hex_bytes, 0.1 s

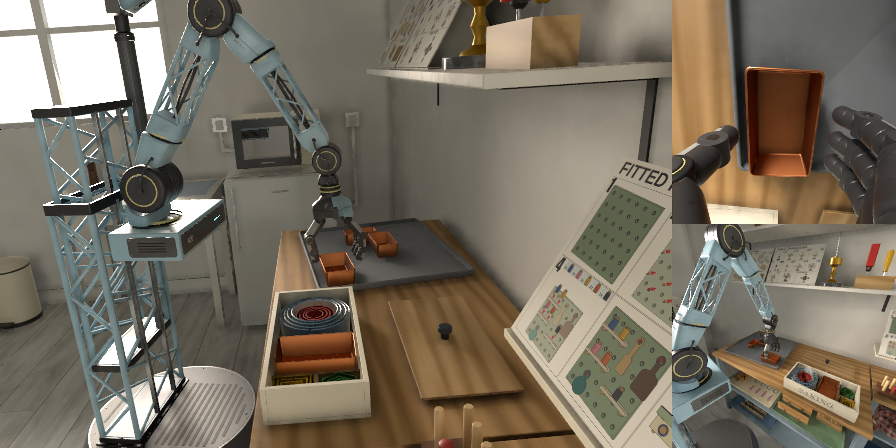R -31 521 1377, 3 100 1, 98 -3 17, 99, tips 0 -62 176, 30 60 178, 0 60 178, -30 60 178. Camera 604, -2 30 95, 100 6 0

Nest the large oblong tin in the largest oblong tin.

7FE7FE83880080080058F800800800800800800800800800800800800
